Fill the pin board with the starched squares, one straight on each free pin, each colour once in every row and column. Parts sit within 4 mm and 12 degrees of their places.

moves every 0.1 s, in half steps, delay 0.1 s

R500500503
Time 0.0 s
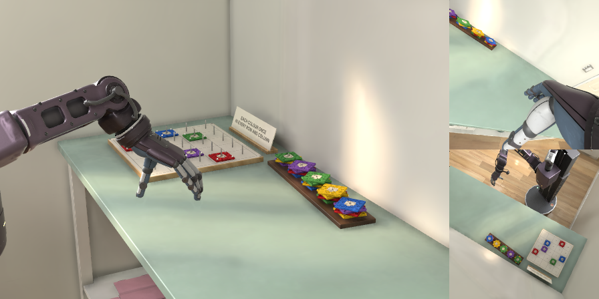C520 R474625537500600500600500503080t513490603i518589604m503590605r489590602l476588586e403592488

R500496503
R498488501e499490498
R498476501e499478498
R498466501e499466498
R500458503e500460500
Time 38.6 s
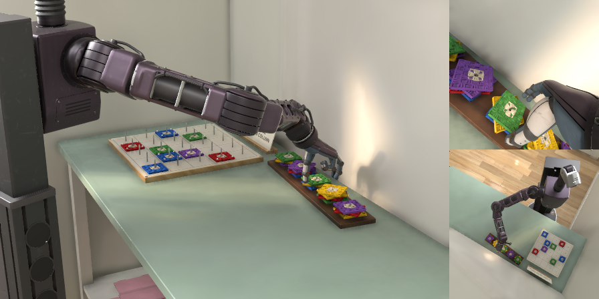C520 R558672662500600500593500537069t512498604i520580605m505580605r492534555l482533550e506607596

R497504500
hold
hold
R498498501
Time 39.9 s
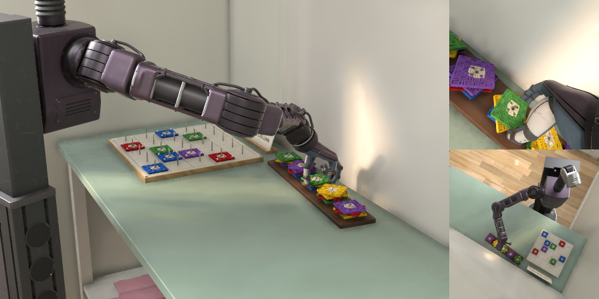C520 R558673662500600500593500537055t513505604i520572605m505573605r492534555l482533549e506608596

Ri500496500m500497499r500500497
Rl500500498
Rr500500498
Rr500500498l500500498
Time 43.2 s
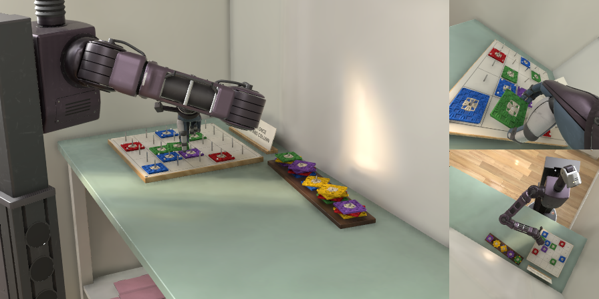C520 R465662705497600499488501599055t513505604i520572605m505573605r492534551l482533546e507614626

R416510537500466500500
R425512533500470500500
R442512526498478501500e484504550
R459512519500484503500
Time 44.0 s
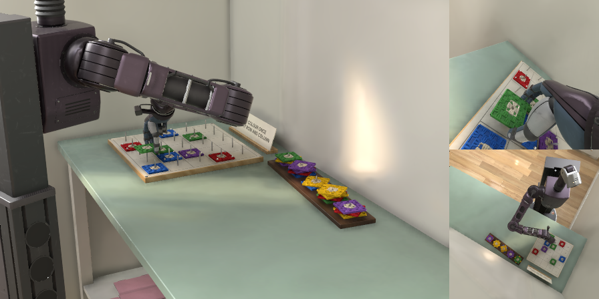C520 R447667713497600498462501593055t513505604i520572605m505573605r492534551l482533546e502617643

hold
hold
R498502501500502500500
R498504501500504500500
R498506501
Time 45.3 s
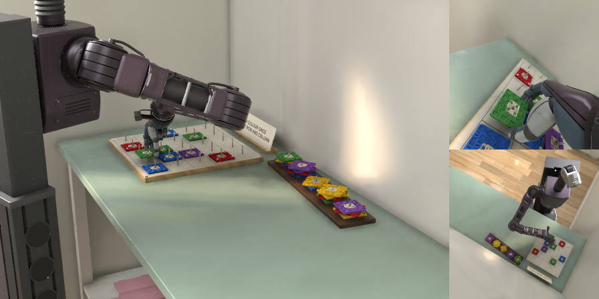C520 R447670714497600498464501593055t513505604i520572605m505573605r492534551l482533546e501620642

R497508500
R497514500
R497514500
R497510500
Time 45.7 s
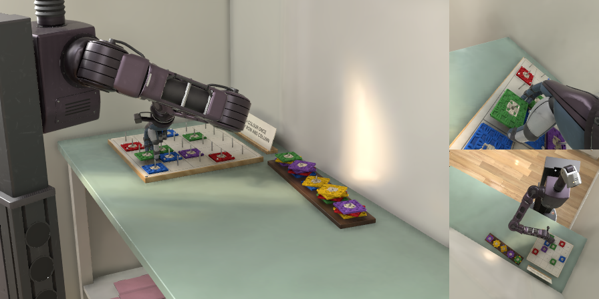C520 R447673713497600498464501593055t513505604i520572605m505573605r492534551l482533546e500621642

hold
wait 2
R498498501t500503500i499498500m500498500
R498496501t499500500i500499500m500499500
R498494501t500498500i500502500m500502500
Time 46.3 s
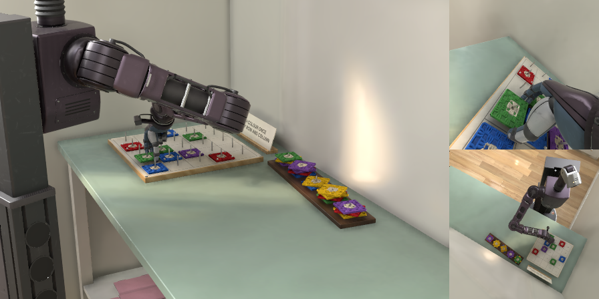C520 R447673713497600498464501593055t513505604i520572605m505573605r492534551l482533546e500621642

R498490501t500496500i500505500m500505500
R497484500t500494500i500509500m500508500r500500501l500500501
R497478500i500506500m500505500r500500503l500500502
R497472500t500497500l500500503
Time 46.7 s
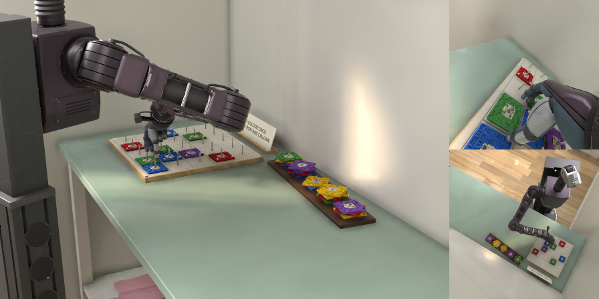C520 R447671713497600498464501593067t512500604i520579605m505579605r492534551l482533546e501620642

R500466500500502500500r500501503
R517470493500504500500t500501500r500500502
R537480483500508500500r500500502l500500501
R562484473500512500500
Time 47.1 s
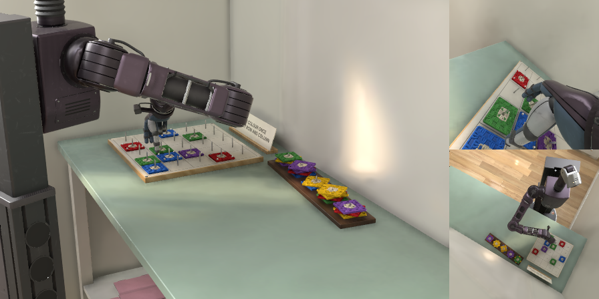C520 R450665712497600498466501594069t512498604i520580605m505580605r492534554l482533549e503616639

R576484466502516499500e529470433
R593490461500518497500l501500501
R598496458499518498500
R602500457499520498500
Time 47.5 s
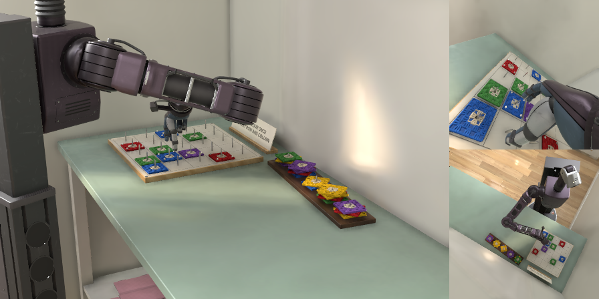C520 R467662705497600499477500597068t512499604i520580605m505580605r492534555l482533550e509610623

R599500457499520498500
R599500457499520498500
R602498457502520499500
R602500457502520499500
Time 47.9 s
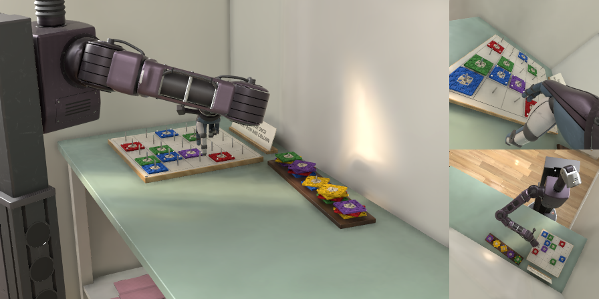C520 R488662695497600499491501600068t512499604i520580605m505580605r492534556l482533550e509606608

R599500457499520498500
R602500457499520498500
R602498457500520497500e495478462
R600500458500520497500
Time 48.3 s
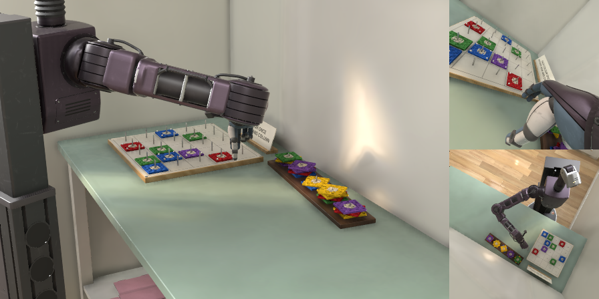C520 R510662686498600500506500600068t512499604i520580605m505580605r492534556l482533550e508602598

R601500456499522498500
R599500457499522498500
R602498457500520497500
R602500457500520497500
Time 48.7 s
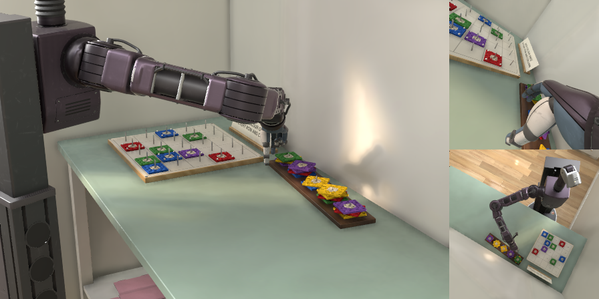C520 R531662677499600500521500598068t512499604i520580605m505580605r492534556l482533550e507600593

R599504457499520498500
R588508462499518498500
R577512467499516498500
R559514476499512498500
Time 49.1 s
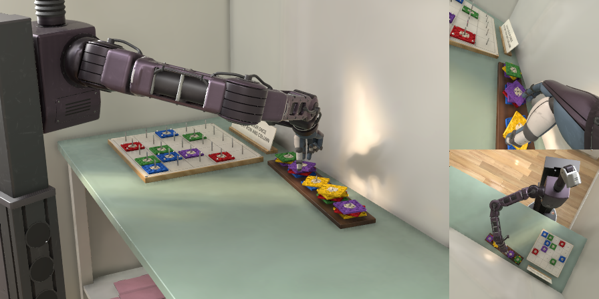C520 R552663668499600500534500594068t512499604i520580605m505580605r492534556l482533550e508602595

R542514483499508498500
R523510491500506497500
R509506496
R502504499
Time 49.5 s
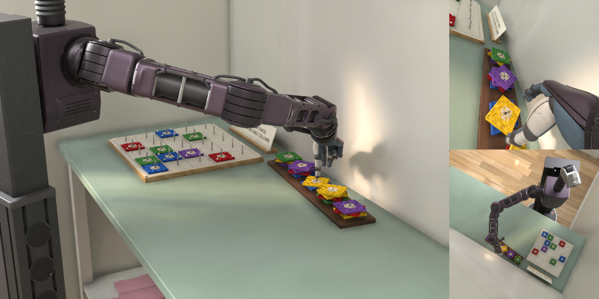C520 R560666665500600500539500592068t512499604i520580605m505580605r492534556l482533550e508603597

hold
hold
R497498500
R497500500
R497510502500498500500e502500506
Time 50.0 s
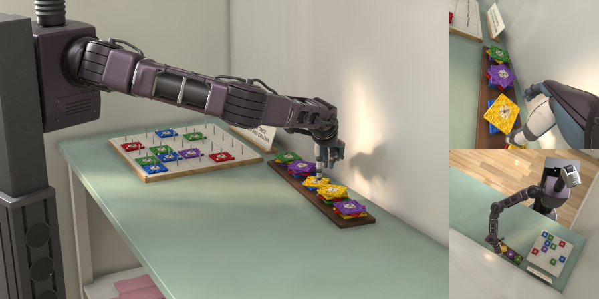C520 R560667664500600500540500592068t512499604i520580605m505580605r492534556l482533550e508604597

R497522502500496500500
R497528502
R497530502
R497522500
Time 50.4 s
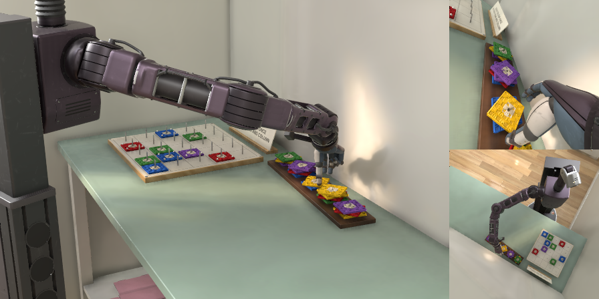C520 R560673665500600500538500593068t512499604i520580605m505580605r492534556l482533550e508606599

R497512500
hold
hold
R498498501
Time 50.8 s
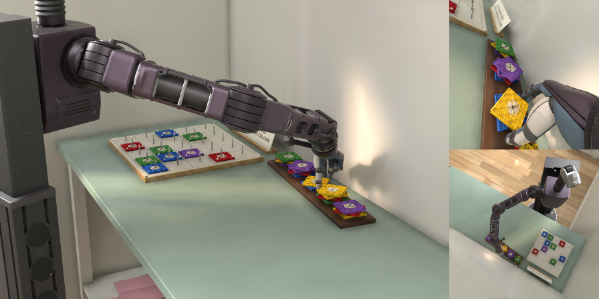C520 R560674665500600500538500593068t512499604i520580605m505580605r492534556l482533550e508607600

hold
Rt500506500i500495500m500495500
hold
Rt500506500i500495500m500495500
Rt500505500i500495500m500495500
Rt500505500i500495500m500495500
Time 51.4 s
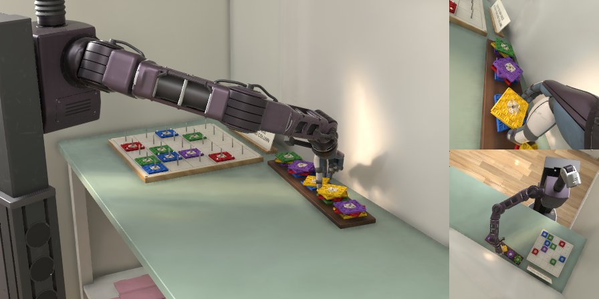C520 R560674665500600500538500593057t512505604i520575605m505575605r492534556l482533550e508607600

Rt500501500i500499500m500498500
Rt500505500i500498500r500500499
Rt500507500m500498500r500500497l500500498
Rt500508500i500497500
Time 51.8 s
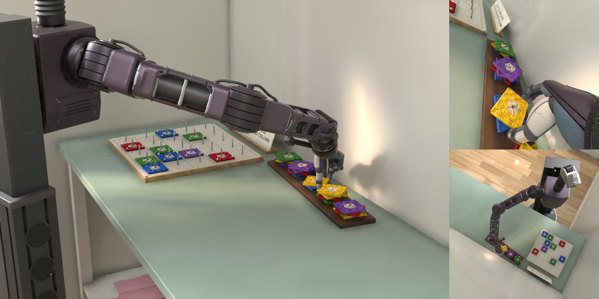C520 R560674665500600500538500593055t512506604i520573605m505574605r492534555l482533550e508607600

Ri500496500m500496500l500500498
Rt501507500r500500498l500500498
Rr500500498
Rl500500498
hold
R497492500r500501499l500501499
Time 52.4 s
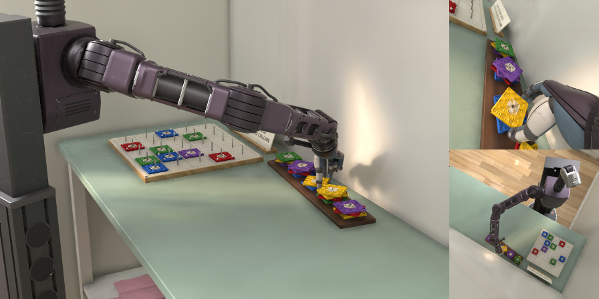C520 R560674665500600500538500593054t513506604i520573605m505573605r492534551l482533546e508607600

R497486500
R498478501
R497472502
R498466501
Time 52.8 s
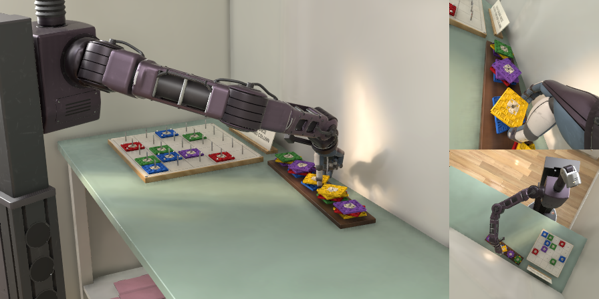C520 R560671665500600500538500593054t513506604i520573605m505573605r492535550l482534545e508605599

R494466502
R482470513500496500500
R466476529500492500500
R447478547500488500500
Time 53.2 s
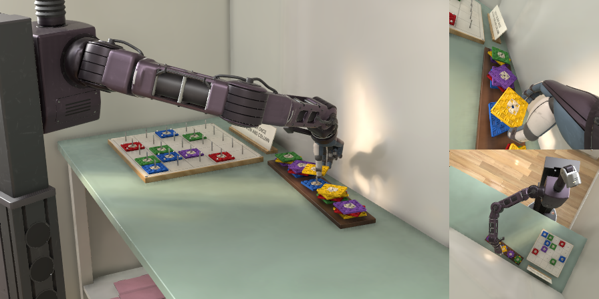C520 R558665666500600500536500593054t513506604i520573605m505573605r492535550l482534545e508602597

R435480561500484500500e506486513
R426488569500482500500e507494524
R420494574500482500500e506500530
R417498576500482500500
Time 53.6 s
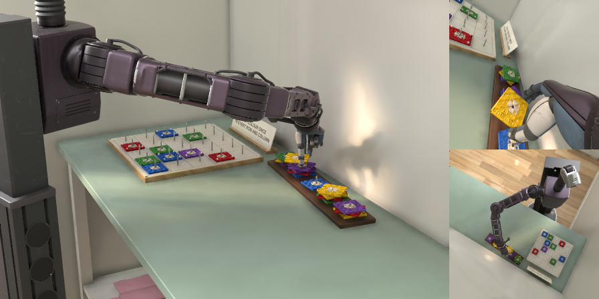C520 R545662679500600500525500597054t513506604i520573605m505573605r492535550l482534545e509601602

R415500577500480500500
R417500576500480500500
R417498576501480502500
R415498577501480502500
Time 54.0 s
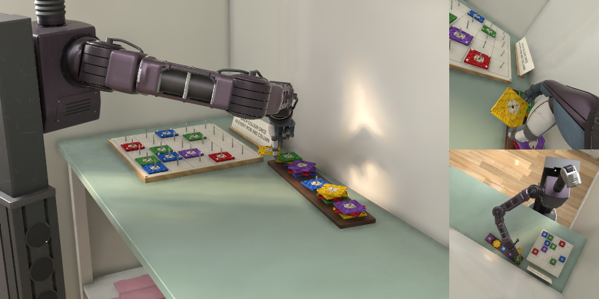C520 R528662695500600500512500599054t513506604i520573605m505573605r492535550l482534545e510603611

R417500576500482500500e501504563
R417498576500482500500
R417498576500480500500
R415500574500480500500
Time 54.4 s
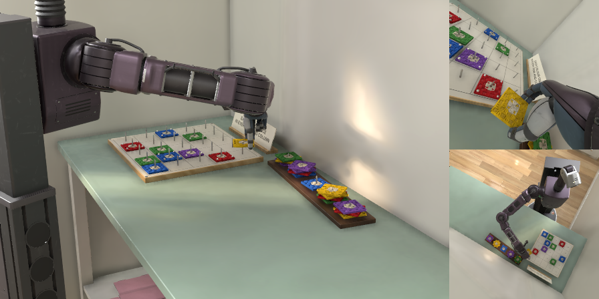C520 R511662712500600500498500600054t513506604i520573605m505573605r492535550l482534545e510604626

R415500574500480500500
R417498576500482500500e479502578
R417498576502482499500
R417498576502480499500
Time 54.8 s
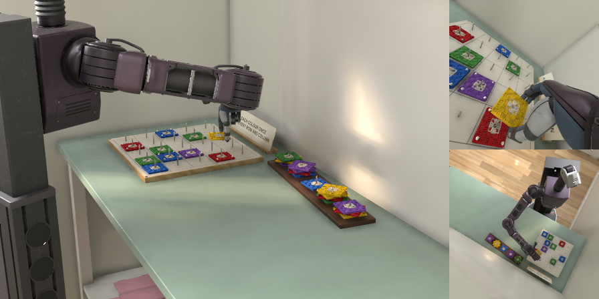C520 R494662728500600500484500599054t513506604i520573605m505573605r492535550l482534545e506606643

R418498575500480500500
R415500577500480500500
R417504573500482500500
R424510569503482500500
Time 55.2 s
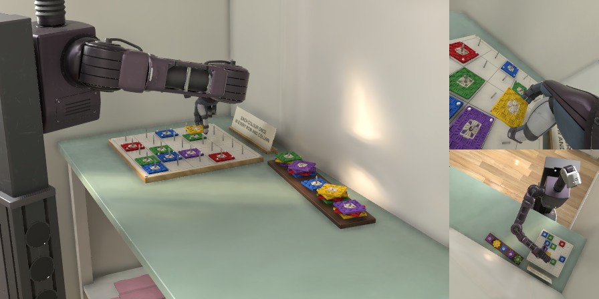C520 R477663744500600499470501595054t513506604i520573605m505573605r492535550l482534545e496608660

R434512559503484500500
R448514544502490499500e453504551
R465512530500494500500
R479510519502496499500
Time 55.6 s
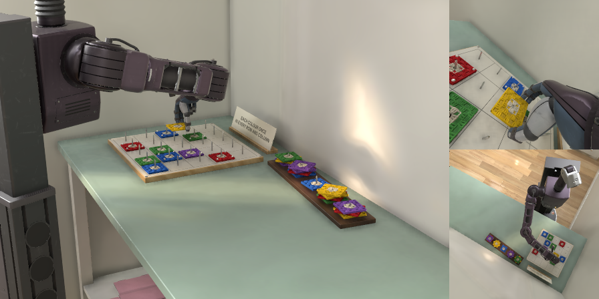C520 R465665755500600500461500592054t513506604i520573605m505573605r492535550l482534545e486610671

R489510508t499507500r500501499
hold
R499502498500500500500
hold
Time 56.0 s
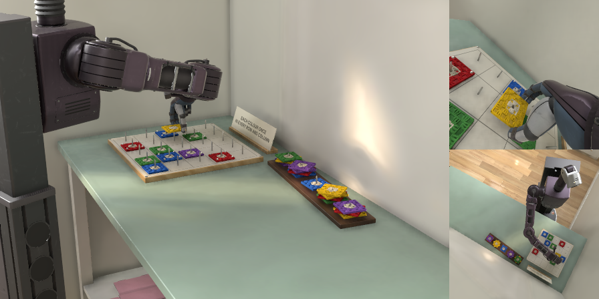C520 R463667757500600500460500591054t512506604i520573605m505573605r492535550l482534545e484611672

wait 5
Rt501507500i499497500
hold
hold
R499500498
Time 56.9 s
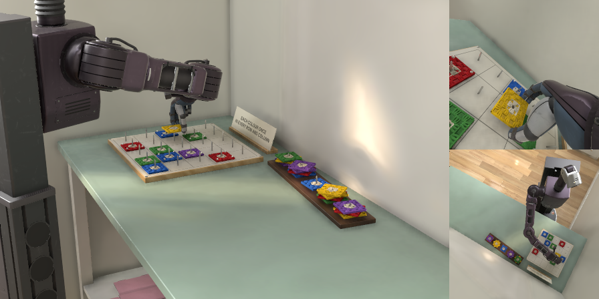C520 R463667757500600500460500591054t512506604i520573605m505573605r492535549l482534545e484611672

hold
R498504497
R497506500
R497508500
R497510500
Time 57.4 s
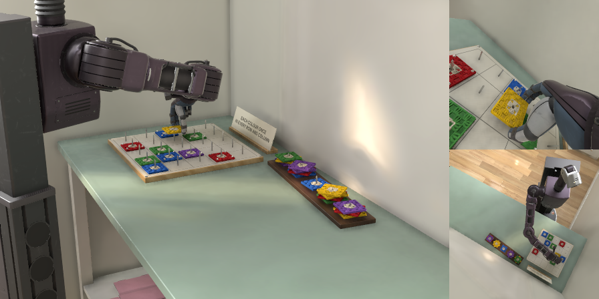C520 R463668757500600500460500591054t512506604i520573605m505573605r492535549l482534545e484611672

R499510498
R497508500
hold
hold
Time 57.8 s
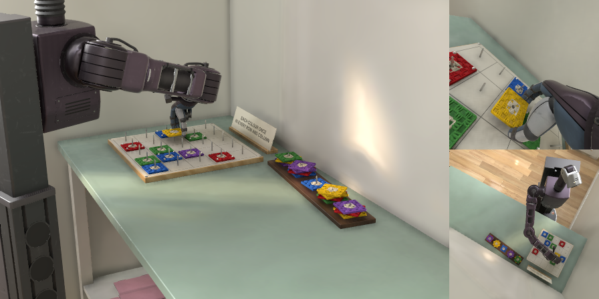C520 R463670757500600500460500591054t512506604i520573605m505573605r492535549l482534545e483613672

hold
R500508500
R500516500
R497516500
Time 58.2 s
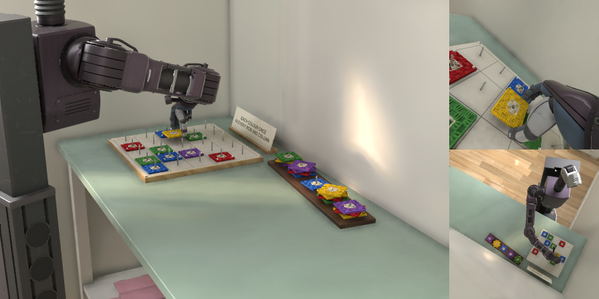C520 R463672757500600500460500591054t512506604i520573605m505573605r492535549l482534545e483614672

R497508500
hold
R499500498
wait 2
R497498500t501505500m500497499
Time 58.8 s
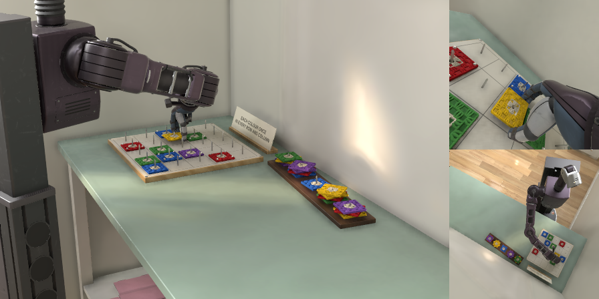C520 R463673757500600500460500591054t512506604i520573605m505573605r492535549l482534545e482614672

R497496500t500502500i500499500m500499500
R497492500t500499500i500501500m500501500
R500490500t500497500i500504500m500504500
R500484500t500495500i500505500m500505500
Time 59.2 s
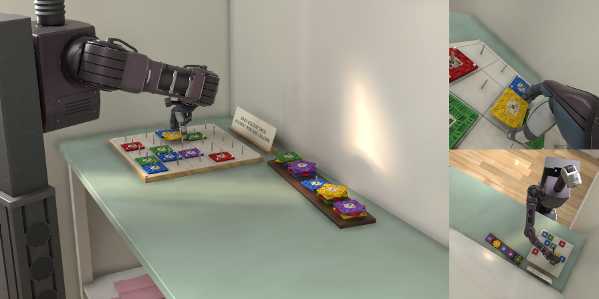C520 R463672757500600500459500591058t512504604i520574605m505575605r492535549l482534545e482614672

R497478500t500493500i500506500m500506500r500500502l500499502
R497470500t500495500m500503500r500500503
R499464496t500498500i500502500l500499503
R513470484500502500500
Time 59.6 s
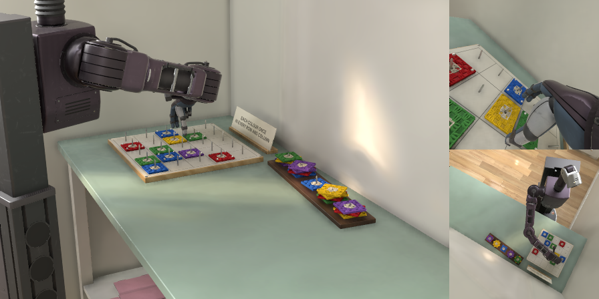C520 R463667757500600500460500591069t512498604i520580605m505580605r492535552l482533547e485611672

R527478466500506500500r499500502l501499502
R546482448500512500500l500500501e556482448
R560484433500516500500l500500501
R571490420500516500500r500499501l500500501
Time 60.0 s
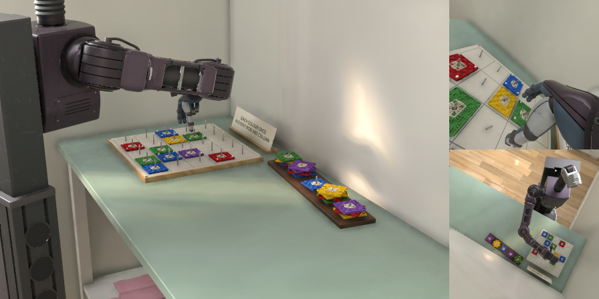C520 R473663747500600501467500594069t512499604i520580605m505580605r491535554l482533549e495608661

R577496414498518501500
R578500413498518501500
R578500416499518498500r500499501e541488410
R577500414499520498500e536482409
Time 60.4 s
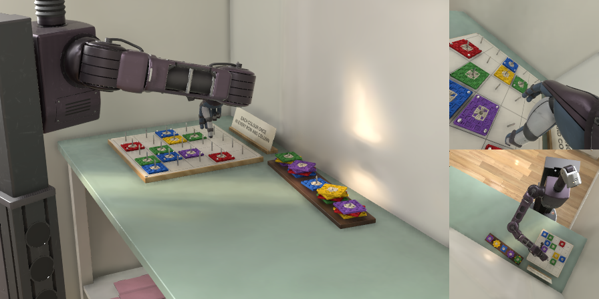C520 R489662729500600500479500598069t512499604i520580605m505580605r491534555l482533550e506606642

R575498415498520501500
R575498415498518501500
R578500416500518500500
R579500415499518498500
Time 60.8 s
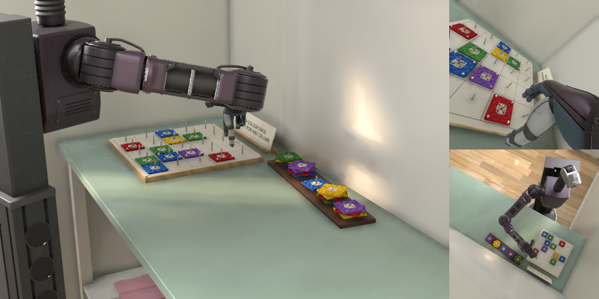C520 R505662711500600500493500600069t512499604i520580605m505580605r491534555l482533550e510604623

R579500415499520498500
R577498414500520500500
R578498413500520500500
R579498415498518501500e494484436
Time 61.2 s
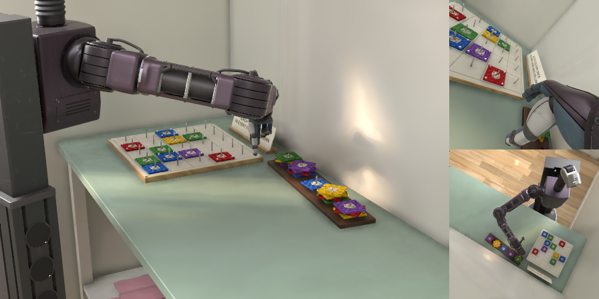C520 R522662692500600501508499600069t512499604i520580605m505580605r491534555l482533550e510602606

R578500416498518501500e492484444
R578500416499520498500e490488448
R577500414499520498500e488488448
R578498416500518500500
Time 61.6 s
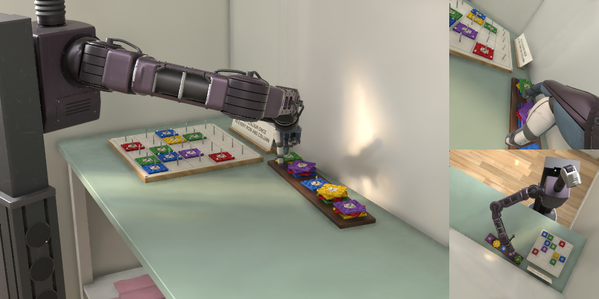C520 R539662674500600500521500598069t512499604i520580605m505580605r491534555l482533550e508599594

R578498416500518500500
R578502416499518498500
R576504417499520498500
R569508424500518500500
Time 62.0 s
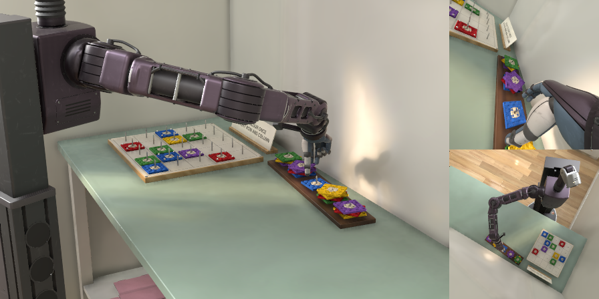C520 R555663656500600500534500594069t512499604i520580605m505580605r491534555l482533550e506599588

R559510434500516500500
R544512452499512498500
R532514465499508498500
R518512480
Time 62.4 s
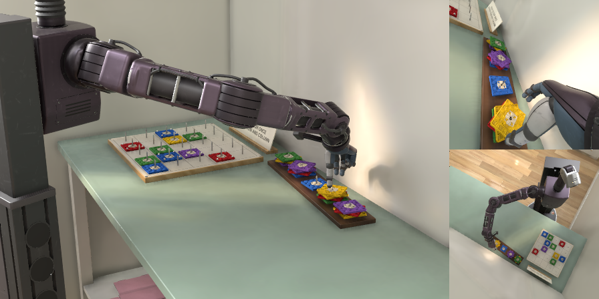C520 R566665645500600500543500591069t512499604i520580605m505580605r491534555l482533550e505601588

R507508490499502498500
hold
hold
R498500501500500500500
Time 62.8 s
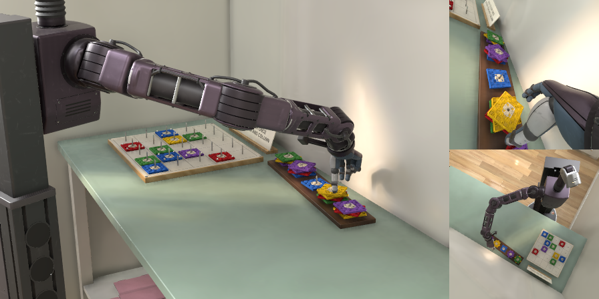C520 R567667643500600500543500590069t512499604i520580605m505580605r491534555l482533550e505601588

hold
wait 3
R497496502
hold
R497498502
